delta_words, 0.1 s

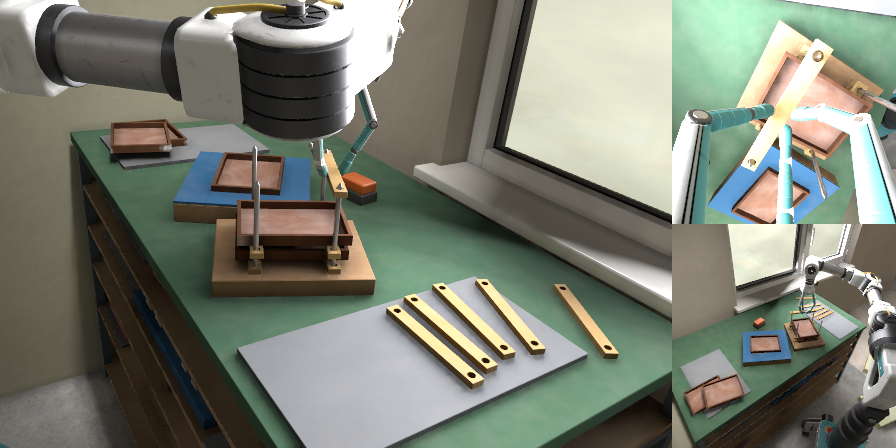R 15 318 848, 0 100 0, -99 0 -15, 20, tips 0 -19 199, 11 9 198, -11 9 198. Base. Camera 1290, 4 44 90, 100 -8 0

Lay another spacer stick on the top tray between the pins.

R right 1 down 9 away 1 close 15t500508498i497495499m503496499 B500500500
